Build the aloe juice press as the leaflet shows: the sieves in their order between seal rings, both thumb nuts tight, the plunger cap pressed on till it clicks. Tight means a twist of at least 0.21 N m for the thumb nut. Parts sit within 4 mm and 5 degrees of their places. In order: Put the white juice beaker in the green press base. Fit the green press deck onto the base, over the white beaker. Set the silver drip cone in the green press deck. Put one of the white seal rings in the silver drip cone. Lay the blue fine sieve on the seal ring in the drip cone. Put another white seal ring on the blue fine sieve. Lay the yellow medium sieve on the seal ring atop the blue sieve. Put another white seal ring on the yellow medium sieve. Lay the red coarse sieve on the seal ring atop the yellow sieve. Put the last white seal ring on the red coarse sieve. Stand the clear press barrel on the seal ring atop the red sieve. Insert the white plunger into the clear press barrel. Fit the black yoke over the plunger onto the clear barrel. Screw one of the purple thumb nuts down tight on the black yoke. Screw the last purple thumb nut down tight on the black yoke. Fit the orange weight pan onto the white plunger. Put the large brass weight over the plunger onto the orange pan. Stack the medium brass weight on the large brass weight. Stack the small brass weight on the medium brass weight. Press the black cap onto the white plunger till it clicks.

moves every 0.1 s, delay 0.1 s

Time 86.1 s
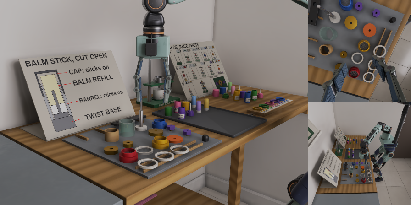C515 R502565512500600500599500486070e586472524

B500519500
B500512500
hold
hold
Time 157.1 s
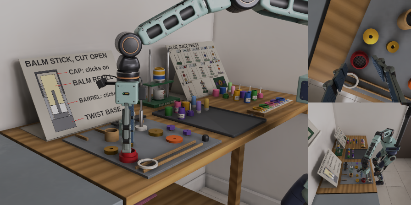C515 R486595490500600500505500600068e564490510

R500517500
R500512500
hold
hold
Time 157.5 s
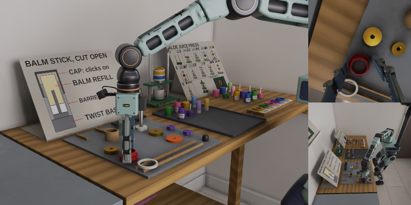C515 R486602490500600500505500600068e563495510

R500500499500500500480
hold
R500500500
hold
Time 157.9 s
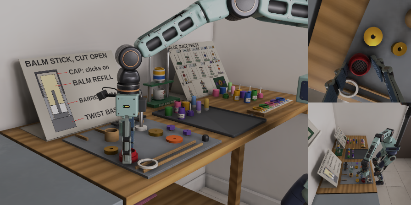C515 R486603490500600500505500600057e563495510

hold
R500500500
R500499500
R500492500
R500485500
